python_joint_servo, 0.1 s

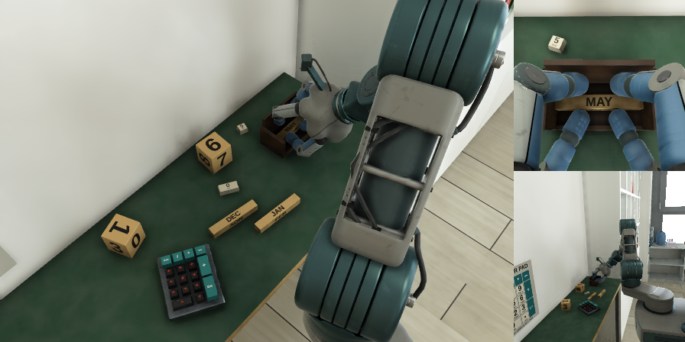R joints 27 50 26 127 -40 9 76, 493 -375 43, 67 -6 -74, -59 -65 -47, 36, tips 0 -28 157, 28 0 157, 0 28 158, -28 0 157. Torso joints 489. Camera 145 165 765, 37 -45 -81, -79 -61 -3
arm.servo_j([0.477, 0.879, 0.451, 2.224, -0.703, 0.151, 1.321])
arm.gripper.move(0.036)
arm.move_thumb(0.000, -0.028, 0.157)
arm.move_index(0.028, 0.000, 0.157)
arm.move_middle(0.000, 0.028, 0.158)
arm.move_ring(-0.028, 0.000, 0.157)
torso.move(0.489)

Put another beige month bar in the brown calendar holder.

arm.servo_j([0.481, 0.886, 0.433, 2.236, -0.708, 0.163, 1.317])
arm.gripper.move(0.044)
arm.move_thumb(0.000, -0.034, 0.157)
arm.move_index(0.034, 0.000, 0.157)
arm.move_middle(0.000, 0.034, 0.158)
arm.move_ring(-0.034, 0.000, 0.157)
